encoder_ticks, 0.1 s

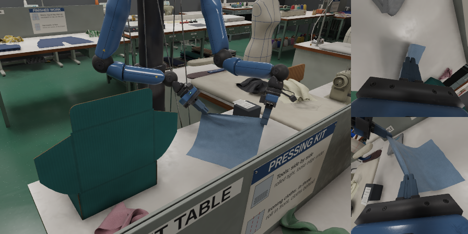R joints -49 -29 115 -23 -34 -124, 341 11 172, 67 45 -59, 26 -89 -38, 2. L joints 4 17 82 22 -92 -150, 564 163 168, 12 -37 -92, 51 -77 38, 2. Torso joints 837. Base. Camera 1158 -789 724, -70 54 -46, 60 80 3
1490,1714,3353,1791,1656,642,2,2091,2236,2980,2303,997,346,2,837,0,0,2048

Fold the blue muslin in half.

1446,1732,3315,1772,1652,677,0,2126,2211,2984,2301,1010,323,0,837,0,0,2048
